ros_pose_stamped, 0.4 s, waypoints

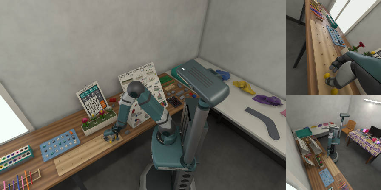R 484 -60 49, 0 0 -100, 98 -18 0, 26, tips 15 26 125, 24 67 125, 6 68 125. Base. Camera 151 690 1192, 6 -75 -66, -100 -6 -3
pose: {position: {x: 0.4839, y: -0.0595, z: 0.0487}, orientation: {x: -0.767, y: -0.642, z: 0.000, w: 0.001}}
gripper: {position: 0.0261}
thumb: {thumb_x: 0.0148, thumb_y: 0.0262, thumb_z: 0.1247}
index: {index_x: 0.0240, index_y: 0.0673, index_z: 0.1254}
middle: {middle_x: 0.0065, middle_y: 0.0675, middle_z: 0.1252}
base: {forward: 0.0000, left: 0.0000, turn_left: 0.000}

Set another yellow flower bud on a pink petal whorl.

pose: {position: {x: 0.4841, y: -0.0593, z: 0.0303}, orientation: {x: -0.766, y: -0.642, z: -0.001, w: 0.001}}
gripper: {position: 0.0260}
thumb: {thumb_x: 0.0150, thumb_y: 0.0261, thumb_z: 0.1248}
middle: {middle_x: 0.0064, middle_y: 0.0670, middle_z: 0.1251}
base: {forward: -0.0001, left: 0.0000, turn_left: 0.000}
